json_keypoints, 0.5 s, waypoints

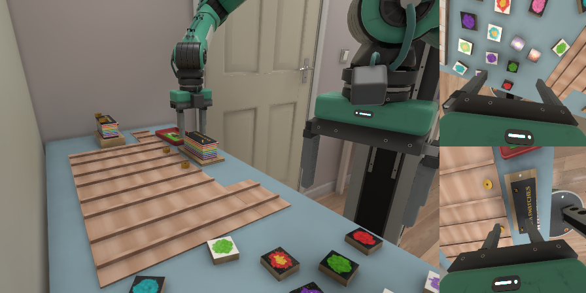R 358 -418 86, 0 0 -100, -98 21 0, 55. L 496 66 138, 0 0 -100, 0 -100 0, 110. Base. Camera 816 143 304, -67 -66 -34, -70 71 0
{"right": {"points": [357.7, -418.0, 206.4, 395.0, -425.8, 86.5, 321.1, -410.2, 86.3]}, "left": {"points": [496.2, 66.0, 257.8, 496.0, 1.3, 137.7, 496.0, 131.3, 138.0]}, "base": [0.0, 0.0, 0.000]}

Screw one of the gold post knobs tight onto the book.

{"right": {"points": [415.2, -381.4, 164.3, 452.6, -389.3, 44.5, 378.8, -373.7, 44.2]}, "left": {"points": [496.6, 66.4, 257.5, 496.5, 1.5, 137.5, 496.5, 131.5, 137.6]}, "base": [0.1, 0.1, 0.000]}
